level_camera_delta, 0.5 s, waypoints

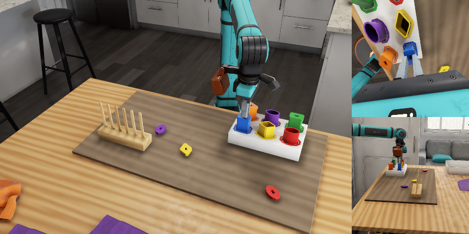R 209 648 907, 0 100 0, -44 0 -90, 13. Camera 1652, -2 59 81, 100 4 0

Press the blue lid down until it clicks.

R500516500500500500500
